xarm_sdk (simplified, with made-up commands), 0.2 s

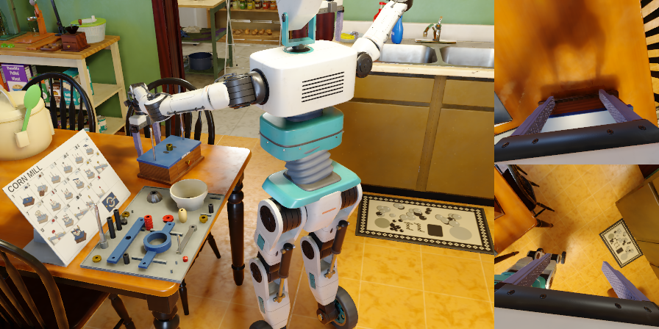R 364 -355 1215, 0 0 -100, 0 -100 0, 128. L 572 388 830, -5 -3 -100, 53 -85 0, 110. Base. Camera -1163 916 1732, 76 -43 -49, -51 -86 -3
right.set_servo_cartesian([364.2, -355.1, 1215.1, -180.0, 0.0, -0.1])
right.set_gripper_position(850)
left.set_servo_cartesian([571.6, 388.1, 830.0, -179.9, 3.2, 32.0])
left.set_gripper_position(733)
base.move(0.0, 0.0, 0.0)

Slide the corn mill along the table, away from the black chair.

left.set_servo_cartesian([570.6, 388.3, 799.0, -180.0, 2.9, 32.1])
base.move(-0.2, 0.0, 0.0)
